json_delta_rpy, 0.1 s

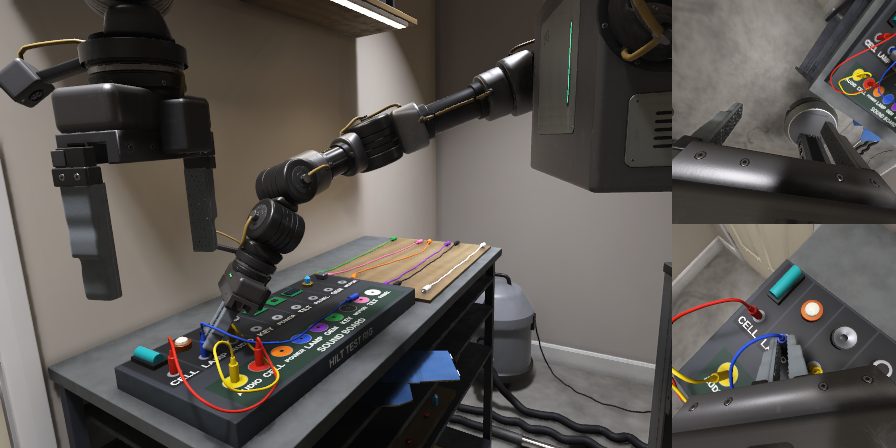R 644 114 62, 46 33 -82, 58 -81 0, 11. L 491 401 284, 0 0 -100, 0 -100 0, 110. Base. Camera 276 676 364, 26 -95 -19, -97 -25 -5

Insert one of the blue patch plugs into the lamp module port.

{"right": {"grip": 0.20}}
